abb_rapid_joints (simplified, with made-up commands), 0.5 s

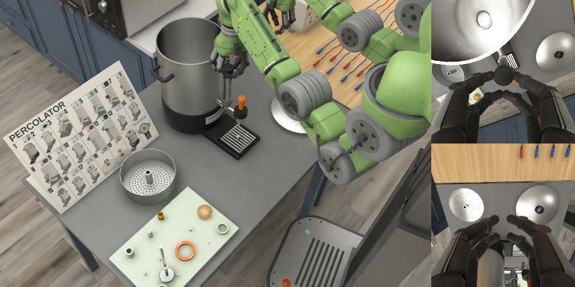R joints 23 -8 89 31 122 145 -66, 494 -370 270, 0 0 -100, -97 26 0, 12, tips 19 -14 146, 18 14 147, -18 14 147, -18 -14 146. L joints -30 15 80 17 60 -147 136, 520 -54 324, 0 0 -100, -69 -72 0, 29, tips 19 23 146, 18 -22 146, -18 -6 144, -18 6 144. Torso joints 817. Base. Camera 137 813 1256, 26 -53 -81, -89 -45 1
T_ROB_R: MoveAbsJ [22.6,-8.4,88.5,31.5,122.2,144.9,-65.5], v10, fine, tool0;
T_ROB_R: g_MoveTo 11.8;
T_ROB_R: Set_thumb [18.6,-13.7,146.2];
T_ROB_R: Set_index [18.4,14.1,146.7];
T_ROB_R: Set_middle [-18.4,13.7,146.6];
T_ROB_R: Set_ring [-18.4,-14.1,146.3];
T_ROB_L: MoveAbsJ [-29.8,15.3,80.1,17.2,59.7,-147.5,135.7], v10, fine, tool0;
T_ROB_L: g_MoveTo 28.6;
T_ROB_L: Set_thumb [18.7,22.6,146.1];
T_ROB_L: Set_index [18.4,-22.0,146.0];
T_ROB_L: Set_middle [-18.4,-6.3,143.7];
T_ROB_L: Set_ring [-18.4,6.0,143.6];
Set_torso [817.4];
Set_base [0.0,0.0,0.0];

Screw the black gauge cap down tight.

T_ROB_R: MoveAbsJ [22.6,-8.5,88.6,31.5,122.2,144.9,-65.5], v10, fine, tool0;
T_ROB_R: Set_middle [-18.4,13.5,146.6];
T_ROB_L: MoveAbsJ [-30.0,15.5,82.6,13.0,57.4,-144.6,138.8], v40, fine, tool0;
T_ROB_L: g_MoveTo 32.5;
T_ROB_L: Set_thumb [18.7,24.2,146.3];
T_ROB_L: Set_index [18.4,-23.7,146.2];
T_ROB_L: Set_middle [-18.4,-8.1,142.7];
T_ROB_L: Set_ring [-18.4,7.8,142.6];
Set_base [0.1,0.0,0.0];
